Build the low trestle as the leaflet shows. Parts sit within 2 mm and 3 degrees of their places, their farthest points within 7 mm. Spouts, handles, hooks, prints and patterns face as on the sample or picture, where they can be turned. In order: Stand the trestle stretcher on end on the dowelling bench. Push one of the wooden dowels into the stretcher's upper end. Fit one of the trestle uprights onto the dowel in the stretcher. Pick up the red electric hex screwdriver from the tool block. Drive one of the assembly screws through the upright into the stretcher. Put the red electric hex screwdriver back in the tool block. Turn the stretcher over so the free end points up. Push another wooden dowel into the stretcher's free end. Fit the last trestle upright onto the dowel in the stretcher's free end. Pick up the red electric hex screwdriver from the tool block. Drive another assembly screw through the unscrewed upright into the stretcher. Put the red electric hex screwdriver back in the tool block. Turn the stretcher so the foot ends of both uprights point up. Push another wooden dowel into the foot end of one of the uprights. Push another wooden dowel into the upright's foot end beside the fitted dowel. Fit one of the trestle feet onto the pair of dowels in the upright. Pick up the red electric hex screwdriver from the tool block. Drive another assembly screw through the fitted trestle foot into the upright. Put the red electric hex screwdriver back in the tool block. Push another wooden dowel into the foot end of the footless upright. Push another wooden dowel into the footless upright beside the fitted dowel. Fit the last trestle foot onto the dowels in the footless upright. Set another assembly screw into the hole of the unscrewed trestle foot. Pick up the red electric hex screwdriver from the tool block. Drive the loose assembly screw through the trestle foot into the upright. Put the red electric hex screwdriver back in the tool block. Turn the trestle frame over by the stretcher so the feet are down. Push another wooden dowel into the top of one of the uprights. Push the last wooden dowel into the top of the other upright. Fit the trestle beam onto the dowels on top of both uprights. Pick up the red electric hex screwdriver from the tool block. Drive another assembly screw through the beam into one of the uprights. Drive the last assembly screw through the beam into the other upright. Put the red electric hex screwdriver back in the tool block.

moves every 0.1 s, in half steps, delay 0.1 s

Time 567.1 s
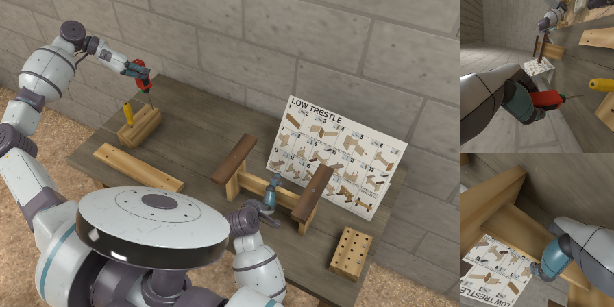C550 R523781450544484588506599515024t521529650i529581651m507566651e524819310 L397730543556571543430512571035t522472654i528417654m506417653e329713437

L479534520
L495530505
L500516498
hold
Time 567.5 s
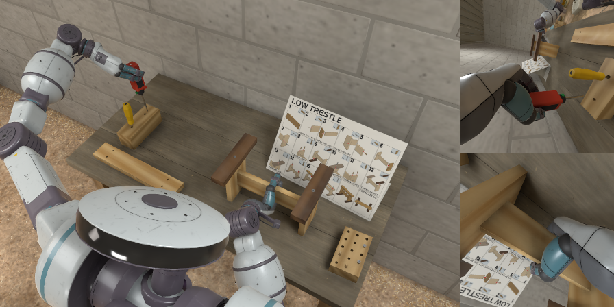C550 R523781450544484588506599515024t521529650i529581651m507566651e524819310 L392738547556571542430512571035t521472653i528416654m505416653e330715439

hold
L502498499
Rt503543486
hold
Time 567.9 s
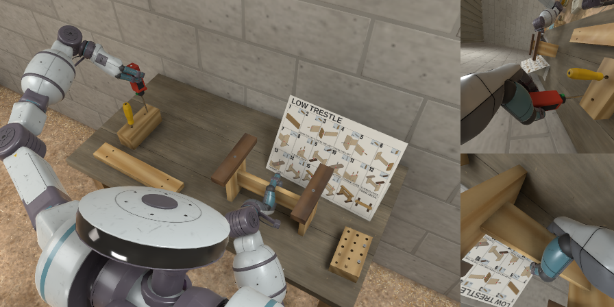C550 R523781450544484588506599515024t521529650i529581651m507566651e524819310 L393738547555572543430512571035t521472653i528416654m505416653e330715438

hold
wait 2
L500498498504500501500
L501500494507500504500
L500500492511500507500
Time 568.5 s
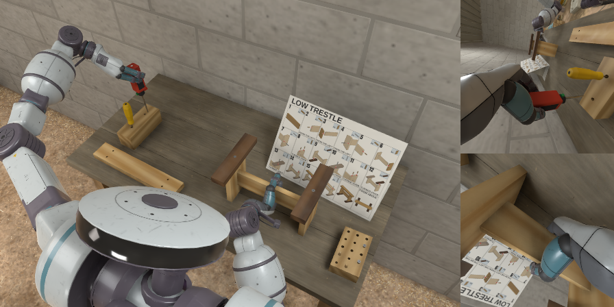C550 R523781450544484588506599515024t521529650i529581651m507566651e524819310 L393738547554571545430509571035t521471653i528416654m505416653e329714437

L500500490510500509500
L500502492510500509500
L500502492511500507500
L501506494507500504500e486490488
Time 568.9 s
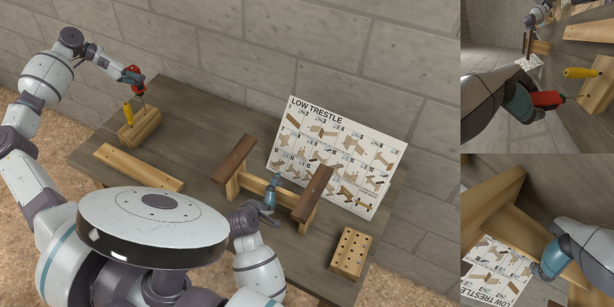C550 R523781450544484588506599515024t521529650i529581651m507566651e524819310 L393739545550570550430499571035t521471653i528416654m505416653e325713434

L501510496503500503500
L498508500
hold
L500498498
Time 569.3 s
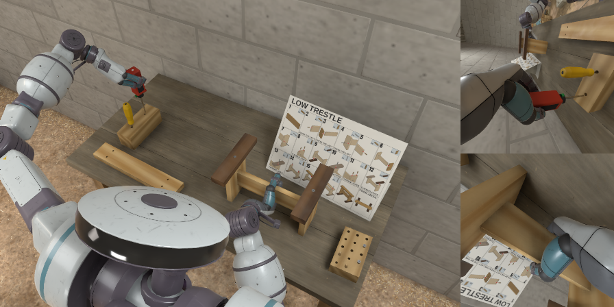C550 R523781450544484588506599515024t521529650i529581651m507566651e524818310 L393741545549570552430497571035t521471653i528416654m505416653e324712433

hold
hold
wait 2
L497502497t504448478m500513496
L496508493500500502500
